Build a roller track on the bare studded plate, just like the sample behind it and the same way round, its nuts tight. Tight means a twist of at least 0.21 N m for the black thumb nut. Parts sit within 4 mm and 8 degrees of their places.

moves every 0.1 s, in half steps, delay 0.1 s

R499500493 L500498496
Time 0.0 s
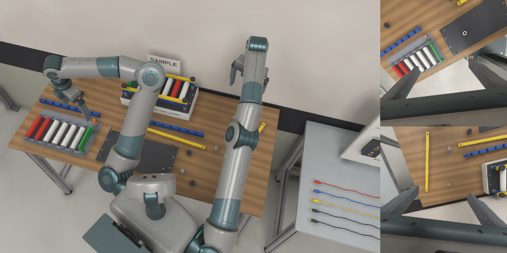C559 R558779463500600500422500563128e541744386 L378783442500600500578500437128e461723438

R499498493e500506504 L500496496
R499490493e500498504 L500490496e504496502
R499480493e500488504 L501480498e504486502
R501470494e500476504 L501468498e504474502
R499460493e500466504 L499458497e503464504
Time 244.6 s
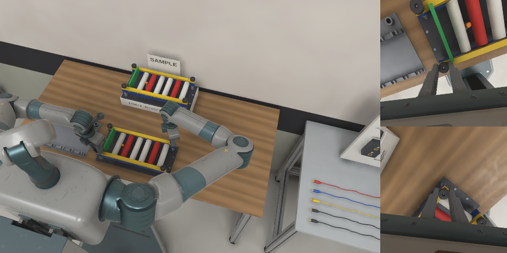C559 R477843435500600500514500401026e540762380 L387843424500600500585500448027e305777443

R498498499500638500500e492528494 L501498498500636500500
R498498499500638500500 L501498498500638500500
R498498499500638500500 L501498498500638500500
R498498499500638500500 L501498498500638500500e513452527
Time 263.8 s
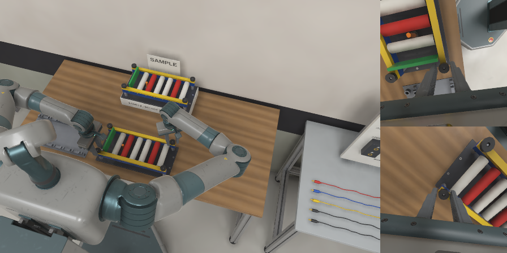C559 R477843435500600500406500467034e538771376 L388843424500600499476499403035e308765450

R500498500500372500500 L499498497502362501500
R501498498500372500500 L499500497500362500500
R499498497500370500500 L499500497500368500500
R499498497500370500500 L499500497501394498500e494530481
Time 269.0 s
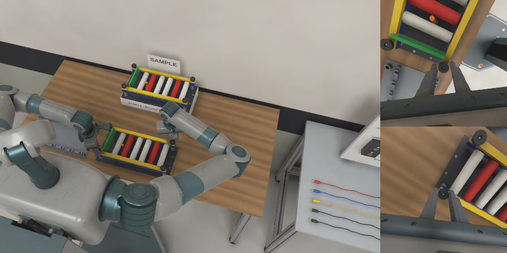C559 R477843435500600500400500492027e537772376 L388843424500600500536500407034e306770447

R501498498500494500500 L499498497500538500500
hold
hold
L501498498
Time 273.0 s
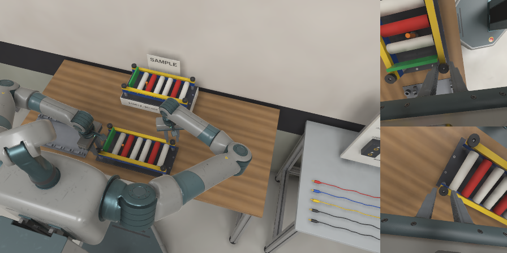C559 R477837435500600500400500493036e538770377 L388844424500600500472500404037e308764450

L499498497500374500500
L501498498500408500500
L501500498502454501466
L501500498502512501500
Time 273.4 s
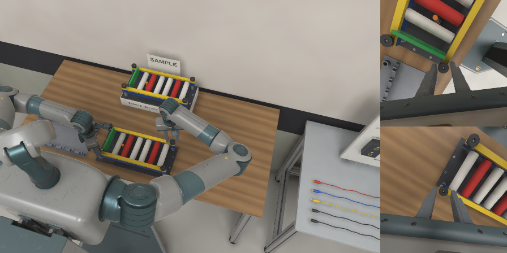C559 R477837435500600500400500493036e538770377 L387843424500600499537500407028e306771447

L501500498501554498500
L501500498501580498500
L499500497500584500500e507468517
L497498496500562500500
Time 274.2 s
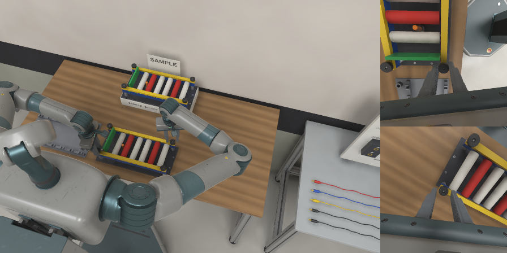C559 R477837435500600500400500493036e538770377 L388844424500600500487500401027e307766449

L499498497500510500500
L499498497500518500500
L499498497500526500500
L499498497500528500500
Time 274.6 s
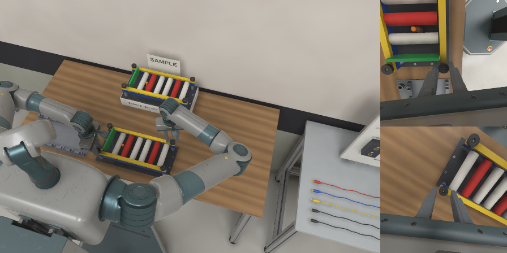C559 R477837435500600500400500493036e538770377 L388844424500600500481500402027e307766449

L499498497500528500500
L499498497500528500500
L499498497500526500500
L501498498500526500500
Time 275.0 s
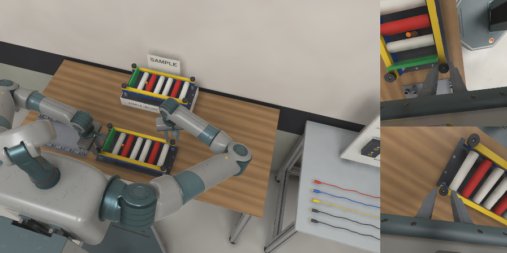C559 R477837435500600500400500493036e538770377 L388844424500600500466500406027e308764450

L501498498500528500500
L501498498500528500500
L499498497500500500500
hold
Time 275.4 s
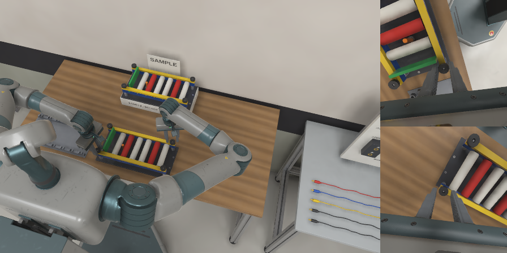C559 R477837435500600500400500493036e538770377 L388844424500600500452500412027e308763451

hold
hold
hold
L498498499500500500510
hold
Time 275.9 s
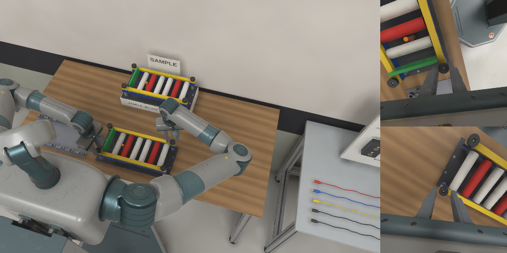C559 R477837435500600500400500493036e538770377 L388844424500600500457500410027e308763450

hold
hold
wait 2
R499498497500500500504
R506490497 L501484498
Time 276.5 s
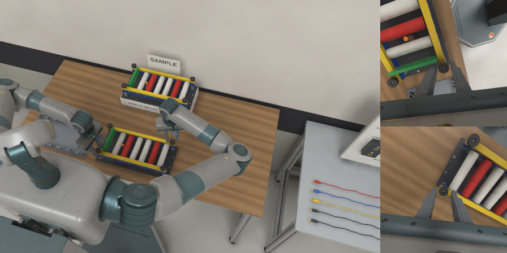C559 R477837435500600500400500493036e538770377 L388843424500600500457500410037e308763450

R515476492500500500512 L501460498500500500507
R531454489 L491428504
R544434484502500501508 L475402514500500500511
R551424484 L455394526
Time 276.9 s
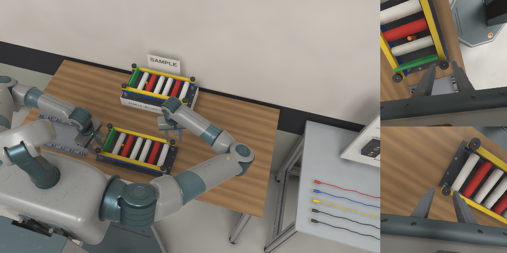C559 R480832434500600500400500493057e540768375 L387836425500600500457500410055e308760451

R554420483500500500504 L437398539502500501505
R547438484 L434426540
R536464487 L444460534
R522488491500500500500 L465488520
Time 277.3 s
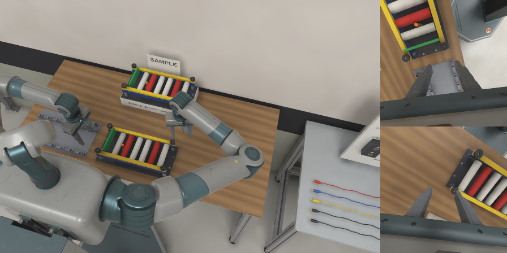C559 R489820431500600500400500493060e547760370 L377820431500600500457501410060e296747450

L484498510
hold
hold
hold
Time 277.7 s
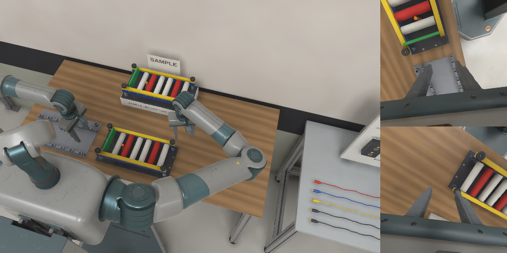C559 R491820431500600500400500493060e548759368 L374820433500600500457500410060e291745448

hold
hold
hold
R498498499
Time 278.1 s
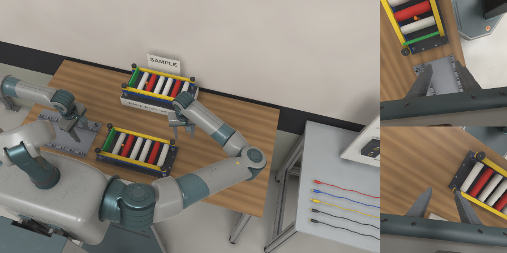C559 R491820431500600500400500493060e548759368 L374820433500600500457500410060e291745448

hold
hold
hold
hold
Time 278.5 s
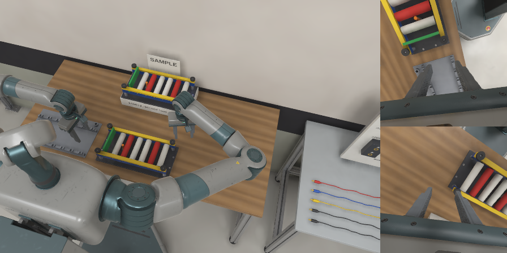C559 R491820431500600500400500493060e548759368 L374820433500600500457500410060e291745448

done
